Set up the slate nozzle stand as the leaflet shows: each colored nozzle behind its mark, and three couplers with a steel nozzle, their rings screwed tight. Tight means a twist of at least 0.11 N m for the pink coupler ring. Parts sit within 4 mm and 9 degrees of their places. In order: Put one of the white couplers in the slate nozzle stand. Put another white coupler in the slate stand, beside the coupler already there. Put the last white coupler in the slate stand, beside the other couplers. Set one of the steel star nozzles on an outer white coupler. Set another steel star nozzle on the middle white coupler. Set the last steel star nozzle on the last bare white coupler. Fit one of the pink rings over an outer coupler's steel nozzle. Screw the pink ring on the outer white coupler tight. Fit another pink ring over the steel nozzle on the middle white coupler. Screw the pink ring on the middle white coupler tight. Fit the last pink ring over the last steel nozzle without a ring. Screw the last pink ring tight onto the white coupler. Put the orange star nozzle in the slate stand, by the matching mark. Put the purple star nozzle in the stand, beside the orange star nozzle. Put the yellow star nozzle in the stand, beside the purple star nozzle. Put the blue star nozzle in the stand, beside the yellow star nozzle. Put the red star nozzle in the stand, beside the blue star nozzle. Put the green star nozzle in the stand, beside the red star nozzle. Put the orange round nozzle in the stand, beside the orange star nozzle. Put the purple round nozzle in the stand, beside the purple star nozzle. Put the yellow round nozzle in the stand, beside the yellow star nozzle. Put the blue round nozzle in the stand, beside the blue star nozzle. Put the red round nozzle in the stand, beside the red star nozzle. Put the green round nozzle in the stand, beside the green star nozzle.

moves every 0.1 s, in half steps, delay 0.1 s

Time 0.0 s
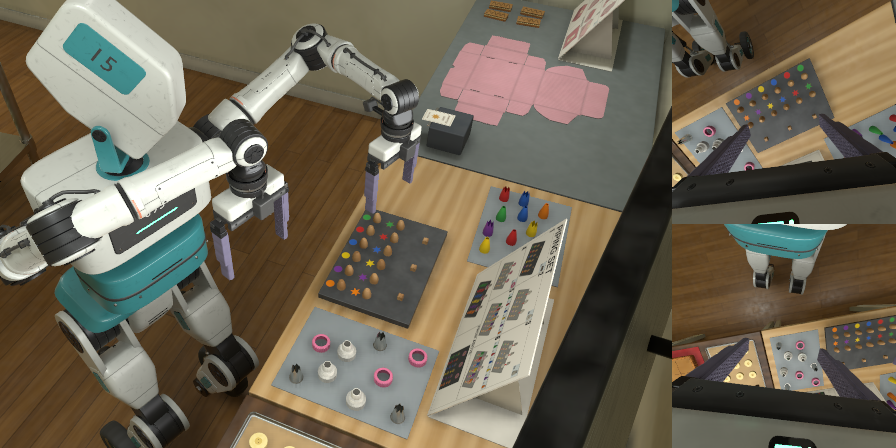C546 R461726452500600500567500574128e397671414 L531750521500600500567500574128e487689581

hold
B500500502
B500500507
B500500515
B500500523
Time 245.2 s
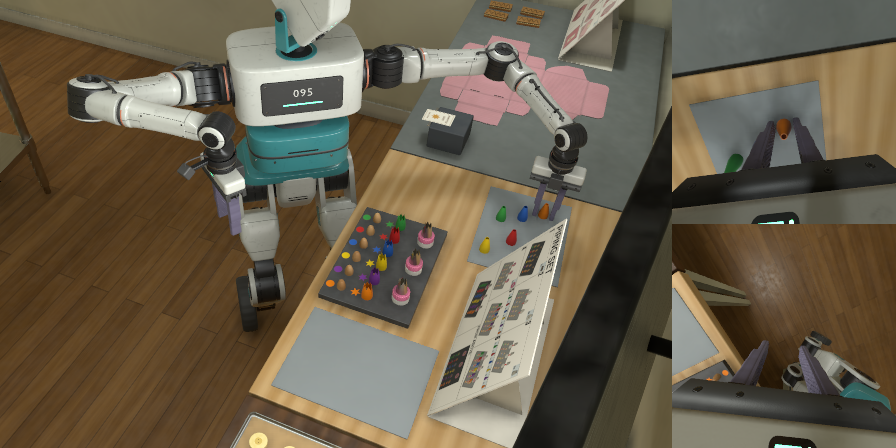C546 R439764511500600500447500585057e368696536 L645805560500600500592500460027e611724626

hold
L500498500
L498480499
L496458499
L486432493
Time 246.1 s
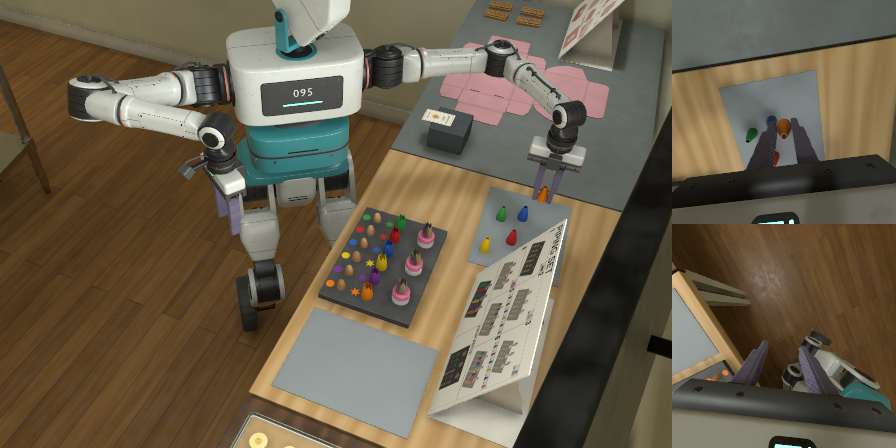C546 R439764511500600500447500585057e368696536 L638786557500600499592499461026e611723627

L411472457
L408488455
L406496455
L406500455e500490458
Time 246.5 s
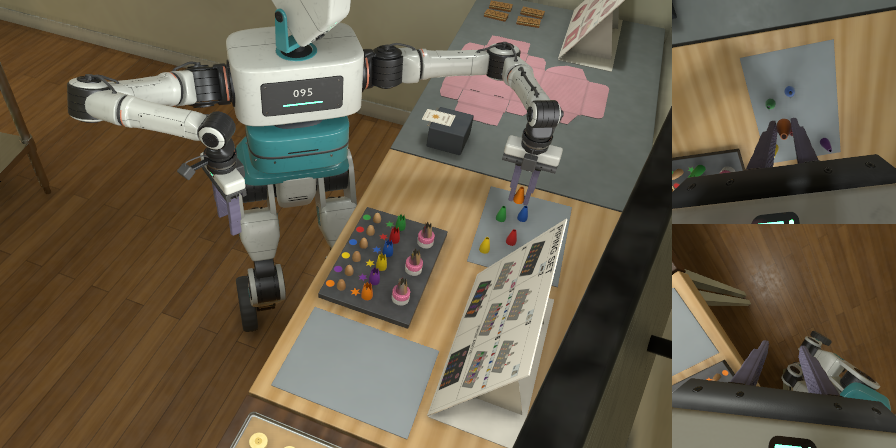C546 R439764511500600500447500585057e368696536 L617779547501600500592499461026e611722622

L406500455e499484455
L406500455
L406500455
L406502455
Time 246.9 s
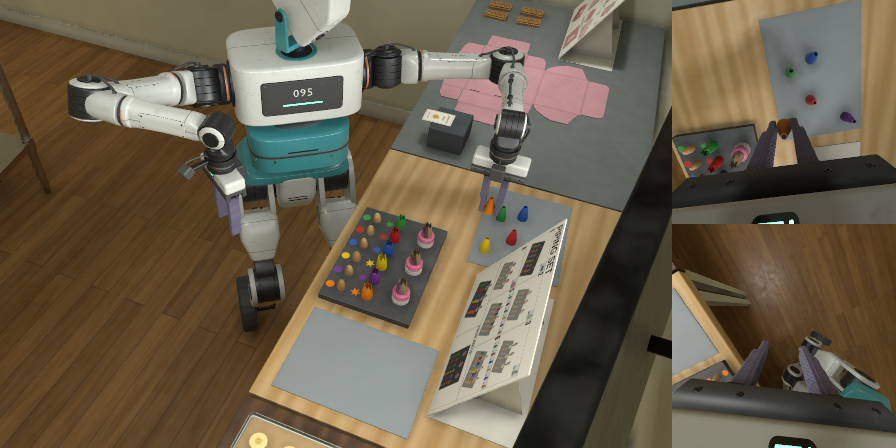C546 R439764511500600500447500585057e368696536 L596779536500600500592500461026e611719611

L406500455
L406500455
L406500455e477486424
L408500455e470480422
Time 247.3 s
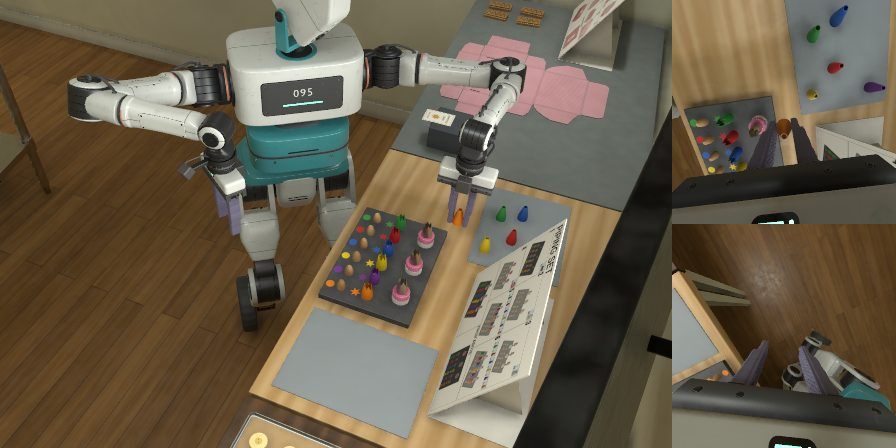C546 R439764511500600500447500585057e368696536 L574779526500600500592500461026e608717595

L408498453e465486422
L408500453e461492423
L406500455
L406500455
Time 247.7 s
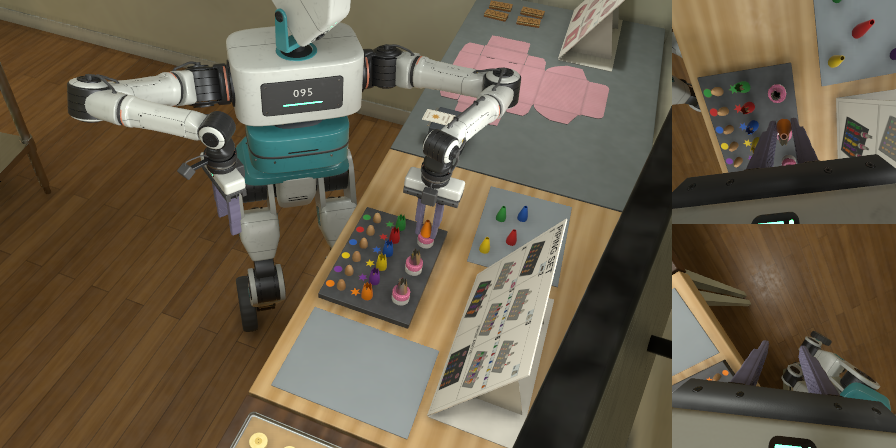C546 R439764511500600500447500585057e368696536 L553779516500600500592500461026e600714577

L406500455
L406500455
L406500455e431492436
L406502453e425492440
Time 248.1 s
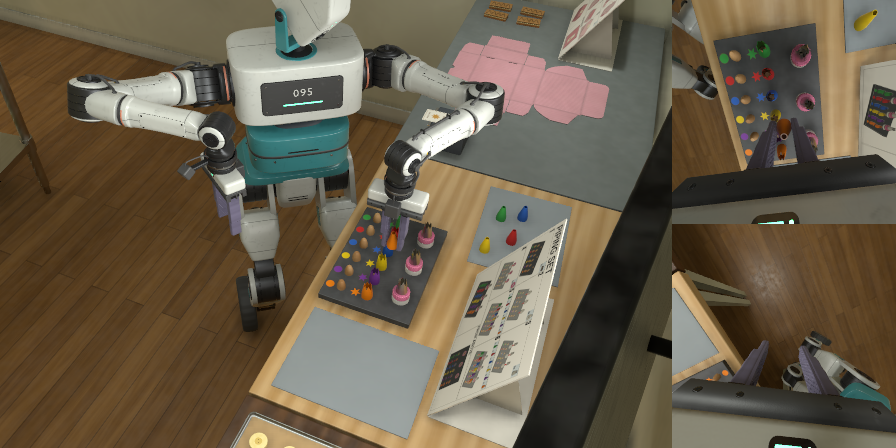C546 R439764511500600500447500585057e368696536 L532779506500600501592500461026e587713560

L408506453498500499500e422496445
L413518457
L422528462
L442538472
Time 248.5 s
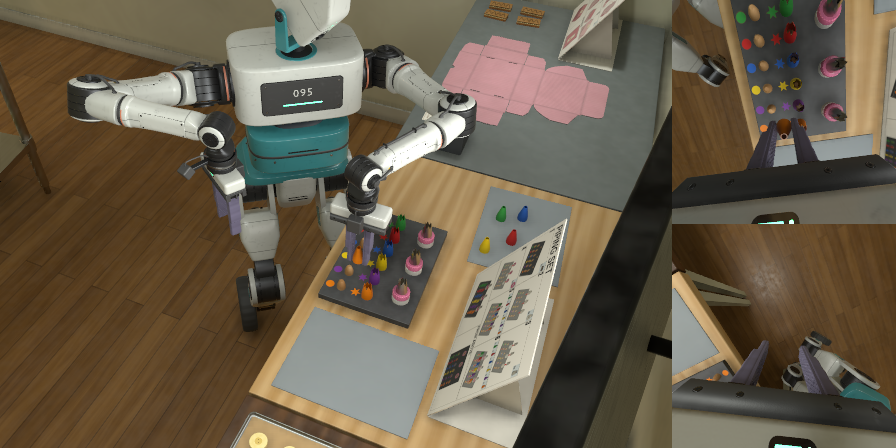C546 R439764511500600500447500585057e368696536 L512782496500600501592500461026e569713547

L464542481
L482538490
L493530495
L498518499
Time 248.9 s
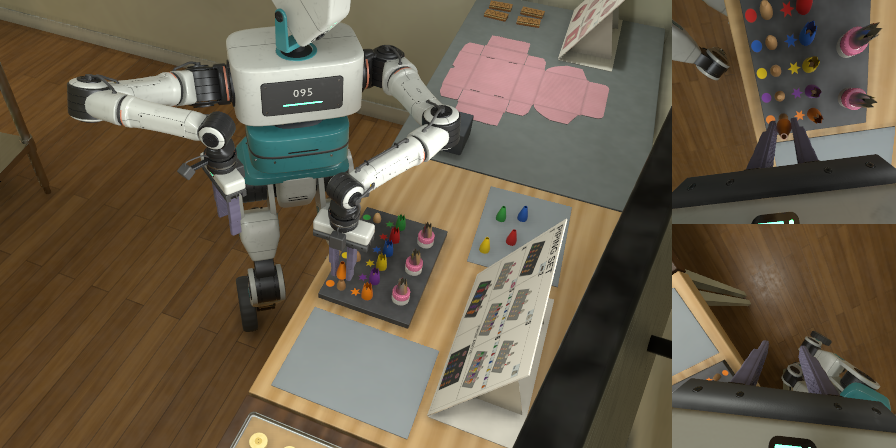C546 R439764511500600500447500585057e368696536 L505790493500600500592500461026e560718543

L500510500
hold
L500502500
hold
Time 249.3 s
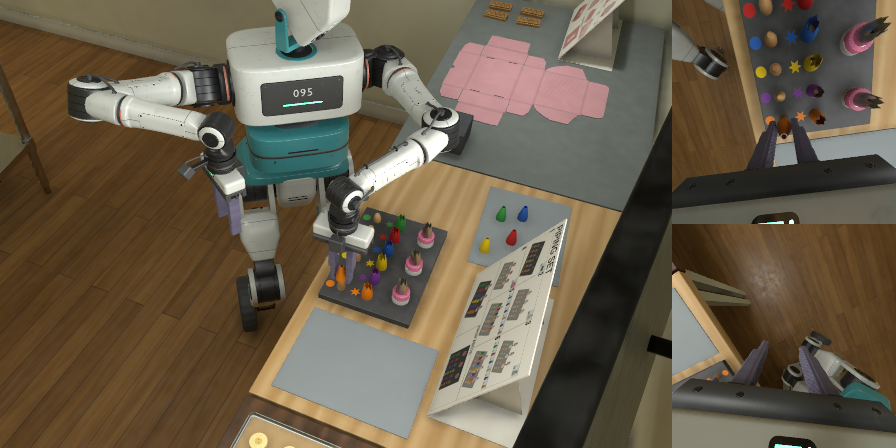C546 R439764511500600500447500585057e368696536 L505792492500600500592500461026e560719543

hold
L502516501
L501532503
L501532503
L500526500
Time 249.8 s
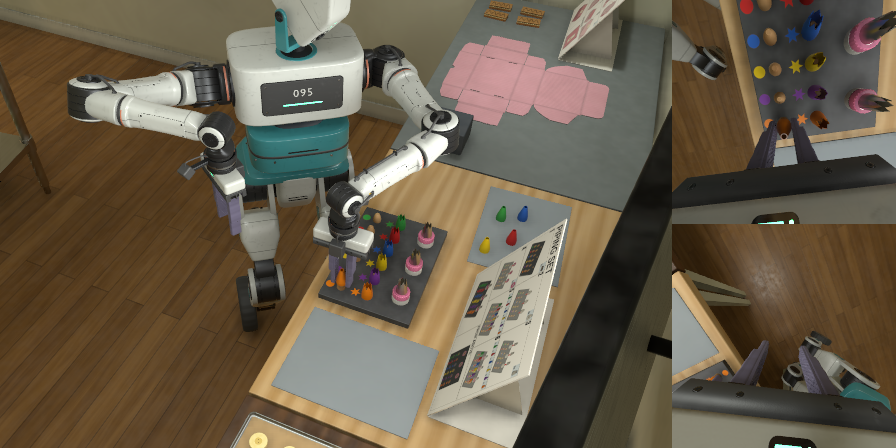C546 R439764511500600500447500585057e368696536 L505797493500600500592500461026e560721543

L500520500e498504499
L500516500
hold
L500502500
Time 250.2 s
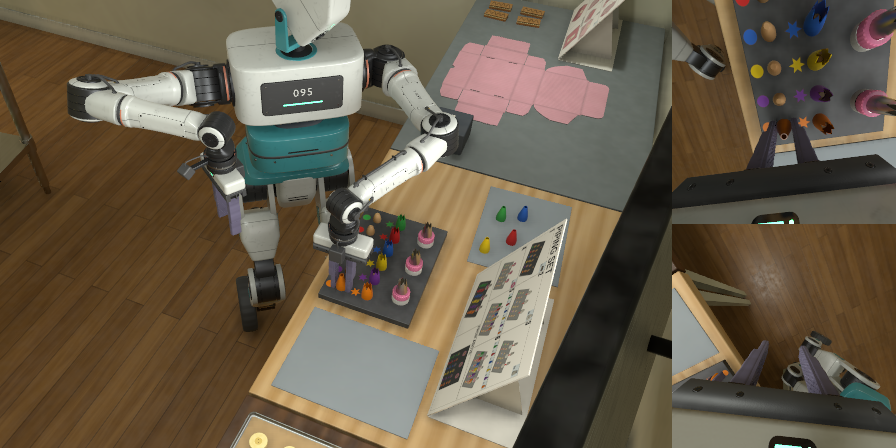C546 R439764511500600500447500585057e368696536 L505801493500600500592500461026e560723543

hold
hold
L500500500500500500516
hold
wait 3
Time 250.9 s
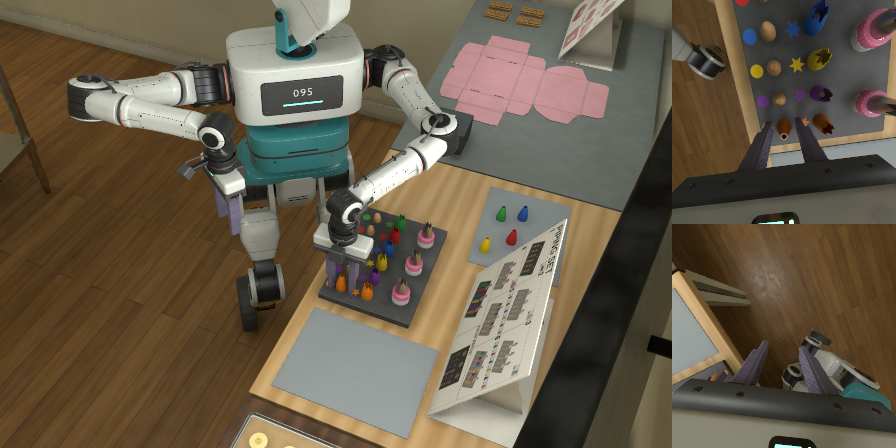C546 R439764511500600500447500585057e368696536 L505801493500600500592500461042e560723543

hold
L500490500
L502470501
L511444506
L523422514
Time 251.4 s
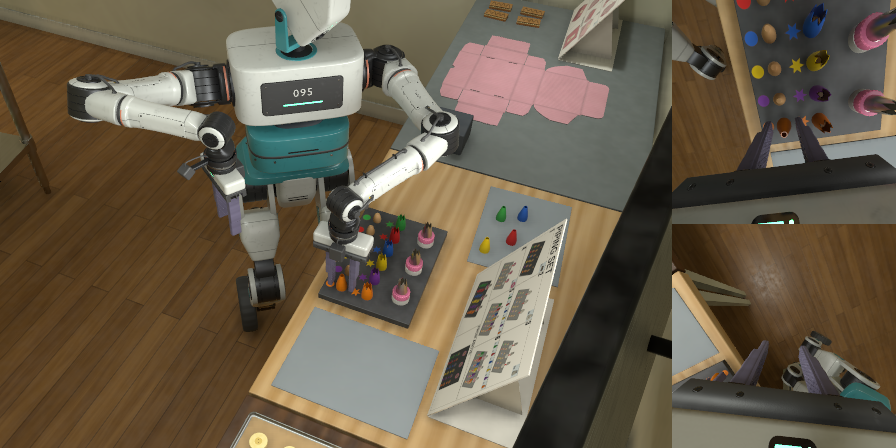C546 R439764511500600500447500585057e368696536 L505798493500600500592500461042e560722543

L541422527e547456525
L565440539e564466535
L582462545e577482546
L590484546e579492553
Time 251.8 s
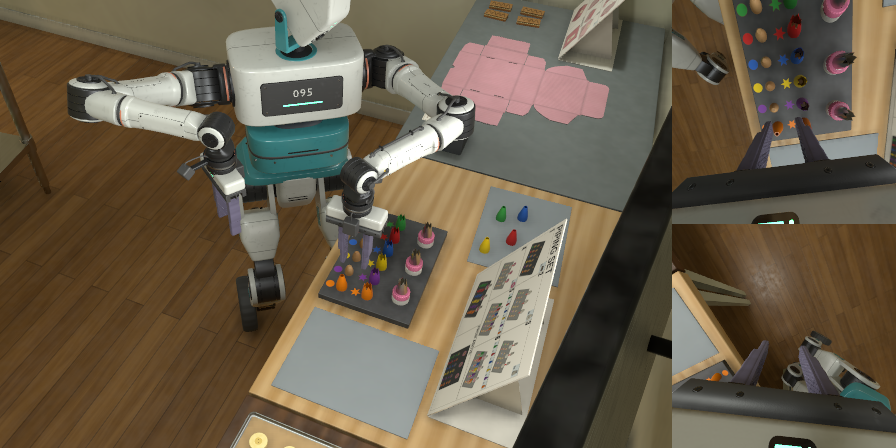C546 R438764511500600500447500585057e368696536 L514782498500600499592499461042e571713548

L594496545e575496558
L598502542
L599502538
L600500535
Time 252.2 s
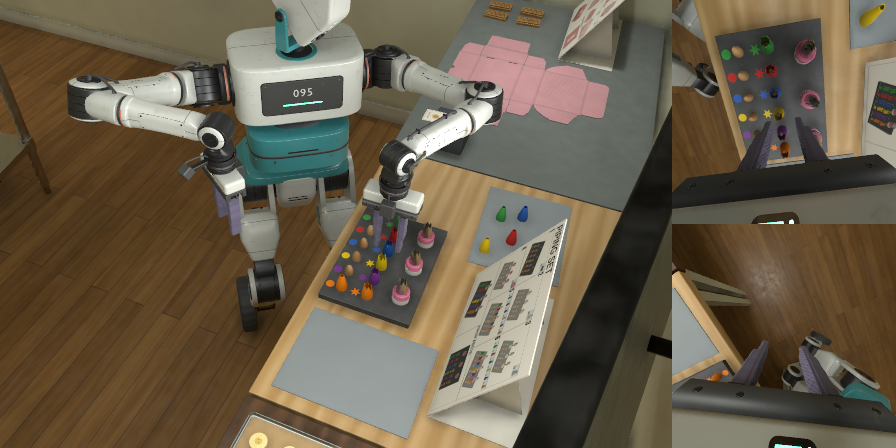C546 R439764511500600500447500585057e368696536 L532780507500600499592500461042e588712562

L600500530
L601502526
L603502521e536504561
L604500517e529500557
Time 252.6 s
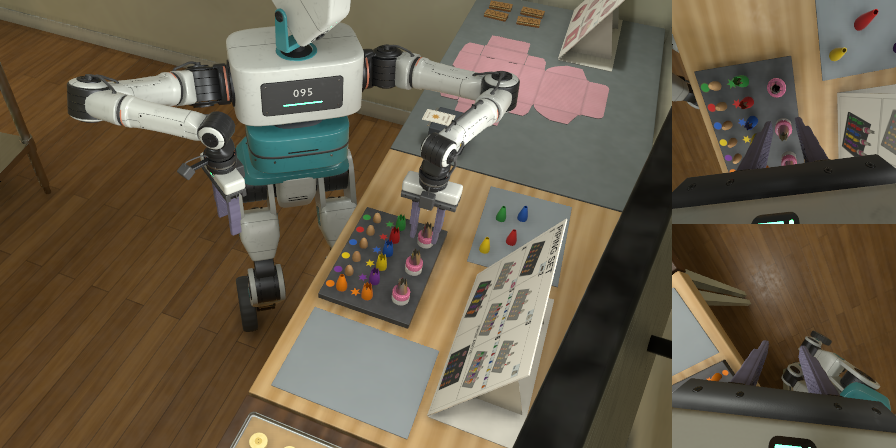C546 R439764511500600500447500585057e368696536 L557780515500600499592500460042e600715577

L604498512e523502550
L605500509
L605500502
L604500500
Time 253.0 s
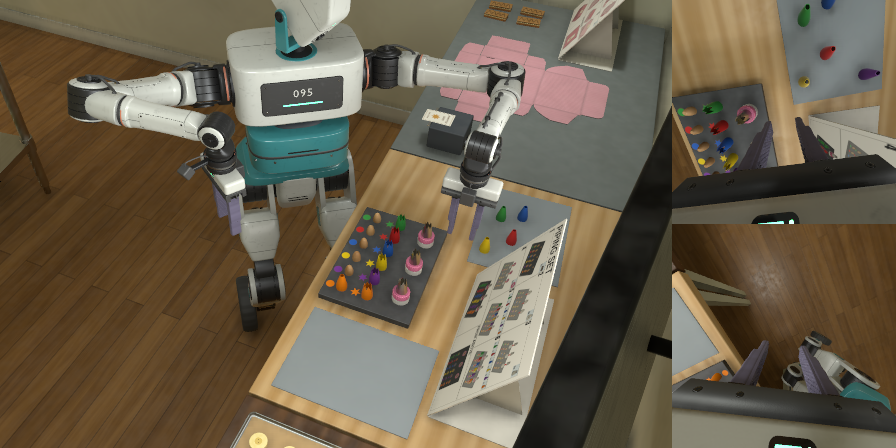C546 R439764511500600500447500585057e368696536 L581780518500600500592500460042e606716589

L605500496
L605500490
L605502485e496498486
L601506482e493496478
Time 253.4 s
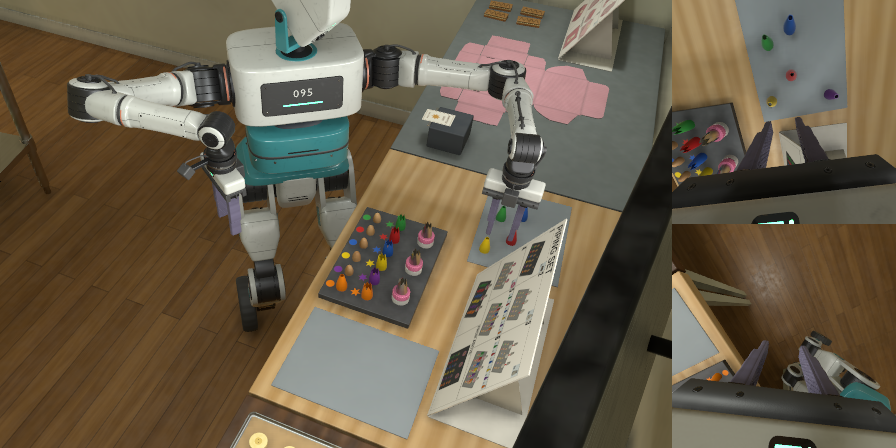C546 R439764511500600500447500585057e368696536 L605780517499600500592500461042e607718592

L598514479e488498466
L593526477
L572536481
L545542486
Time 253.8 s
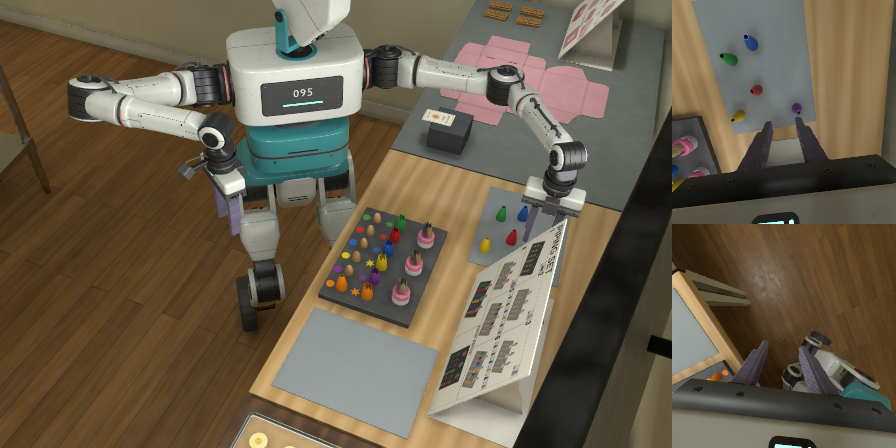C546 R439764511500600500447500585057e368696536 L627783513499600500592501460042e605718585

L522538491
L509526493
L501512496
L499504497500498500500
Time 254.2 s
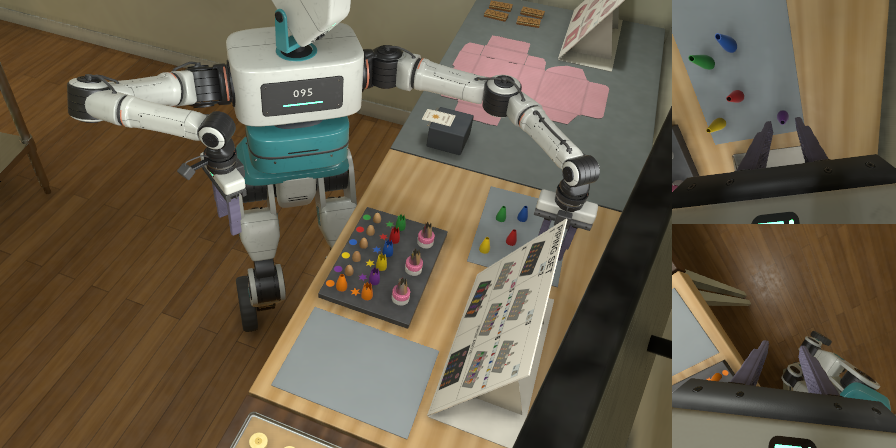C546 R439764511500600500447500585057e368696536 L633791512500600500592500460042e603721580

hold
hold
hold
L499520504
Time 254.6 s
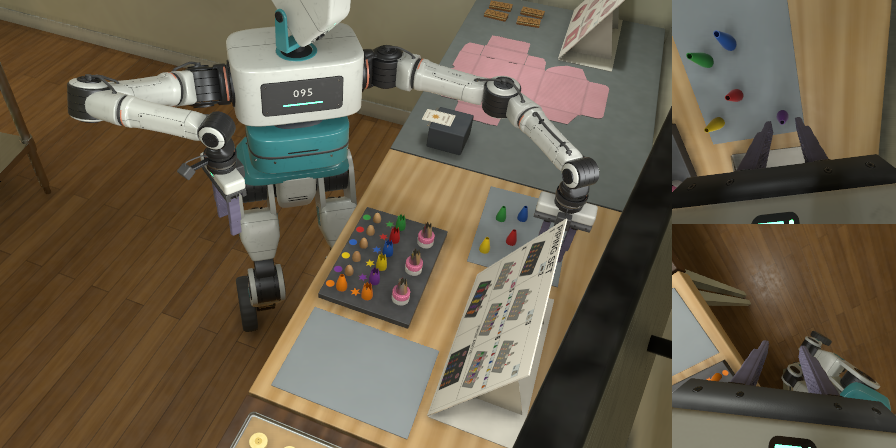C546 R439764511500600500447500585057e368696536 L633791511500600500592500461042e602721580

L498542506
L499554504
L497552501
L498538499
